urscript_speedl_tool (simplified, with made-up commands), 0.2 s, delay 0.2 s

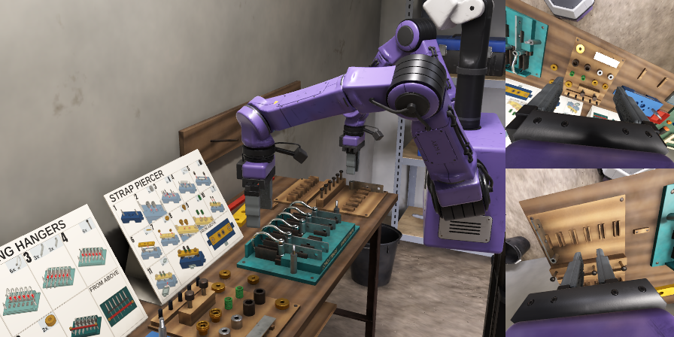R 328 642 1864, -1 100 -1, -45 -1 -89, 26. L 7 498 1167, 0 100 0, -26 0 -96, 94. Base. Camera 759, -1 32 95, 100 2 0

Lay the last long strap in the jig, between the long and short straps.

right: speedl(in_tool([-0.001, -0.192, 0.049, 0.00, 0.00, 0.00]), a=5)
right: rq_move(184)
left: speedl(in_tool([0.000, 0.000, 0.000, 0.00, 0.00, 0.00]), a=5)
left: rq_move(0)
set_base([0.000, 0.000, 0.00])
